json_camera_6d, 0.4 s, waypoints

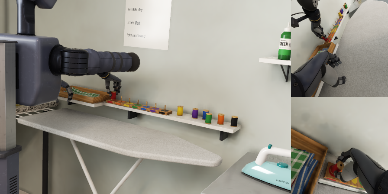R -189 -21 2023, 5 94 34, 68 -29 68, 25, tips 15 26 124, 23 65 125, 6 66 125, -10 43 56, -22 42 51. L -466 18 1951, 2 98 21, -99 4 -12, 45, tips 15 -17 124, 21 -77 125, 4 -76 126, -13 -78 122, -28 -79 109. Base. Camera 1403, 7 -98 -19
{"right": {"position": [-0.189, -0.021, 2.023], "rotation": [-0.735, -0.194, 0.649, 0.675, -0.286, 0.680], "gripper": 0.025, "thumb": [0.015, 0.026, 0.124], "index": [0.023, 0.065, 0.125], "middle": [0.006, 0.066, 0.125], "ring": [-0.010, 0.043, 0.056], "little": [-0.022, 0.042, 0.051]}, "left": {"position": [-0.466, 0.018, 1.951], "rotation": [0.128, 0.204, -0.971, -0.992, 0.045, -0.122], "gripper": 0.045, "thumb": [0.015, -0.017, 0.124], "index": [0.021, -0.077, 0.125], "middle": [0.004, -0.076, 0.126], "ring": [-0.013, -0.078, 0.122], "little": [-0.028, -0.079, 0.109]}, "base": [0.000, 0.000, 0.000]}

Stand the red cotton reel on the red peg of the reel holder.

{"right": {"position": [-0.189, -0.022, 2.023], "rotation": [-0.735, -0.194, 0.649, 0.675, -0.286, 0.680], "gripper": 0.036, "thumb": [0.015, 0.019, 0.125], "index": [0.023, 0.072, 0.125], "middle": [0.006, 0.073, 0.125], "ring": [-0.010, 0.043, 0.057], "little": [-0.021, 0.041, 0.051]}, "left": {"position": [-0.466, 0.018, 1.951], "rotation": [0.128, 0.204, -0.971, -0.992, 0.045, -0.122], "gripper": 0.045, "thumb": [0.015, -0.017, 0.124], "index": [0.021, -0.076, 0.125], "middle": [0.004, -0.076, 0.126], "ring": [-0.013, -0.078, 0.122], "little": [-0.028, -0.079, 0.109]}, "base": [0.000, 0.000, 0.000]}
